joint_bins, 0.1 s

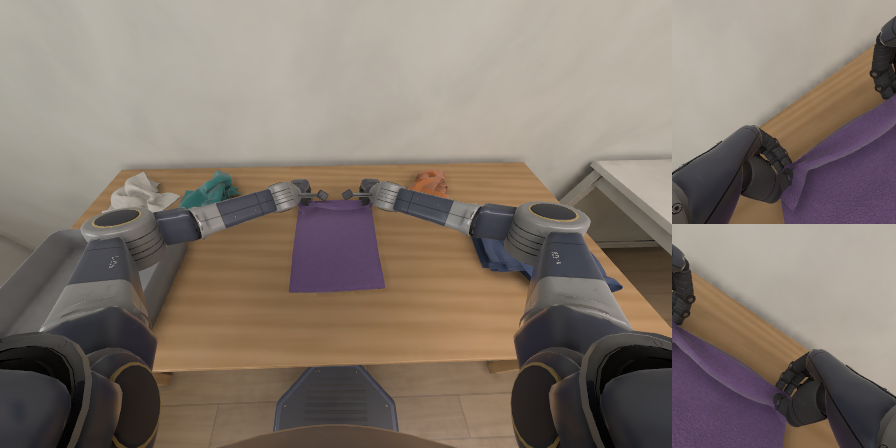R joints 26 74 -104 69 31 -40 76, 671 -99 844, 21 10 -97, 98 3 21, 5, tips 17 41 122, 21 61 125, 4 60 125, -12 57 121, -27 58 109. L joints 27 72 -102 69 30 -40 73, 670 102 843, 21 -10 -97, -98 3 -21, 1, tips 16 -43 121, 20 -59 125, 4 -58 125, -12 -56 122, -27 -57 109. Torso joints 573. Base. Head 0 52. Camera 110 0 1428, 62 0 -79, 0 -100 0

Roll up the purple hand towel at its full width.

133 120 129 135 103 125 141 0 128 128 128 128 127 128 128 128 128 128 128 128 128 128 128 133 121 129 134 107 126 138 0 128 128 128 128 128 128 128 128 128 128 128 128 128 128 128 128 128 128 128 128 128
